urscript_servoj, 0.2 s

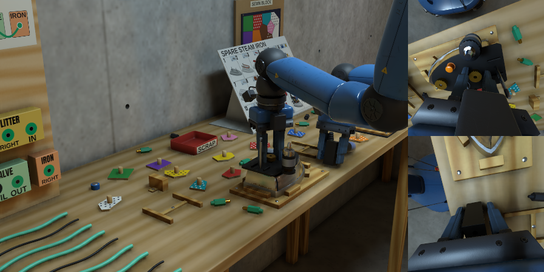R joints -13 9 78 14 -86 91, 469 -72 24, -4 23 -97, 98 18 0, 46. L joints -6 5 96 0 -102 167, 466 175 94, 0 0 -100, 32 95 0, 31. Torso joints 845. Base. Camera -305 1007 536, 73 -60 -33, -64 -77 -2
servoj([-0.2264, 0.1562, 1.3553, 0.2377, -1.4986, 1.5958]) # right
rq_move(131) # right
servoj([-0.1016, 0.0915, 1.6786, 0.0043, -1.7727, 2.9214]) # left
rq_move(170) # left
set_torso([0.845])
set_base([0.000, 0.000, 0.0000])

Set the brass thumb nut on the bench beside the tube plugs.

servoj([-0.1014, 0.0914, 1.6786, 0.0052, -1.7728, 2.9176]) # left
rq_move(154) # left
set_base([0.000, 0.000, -0.0004])
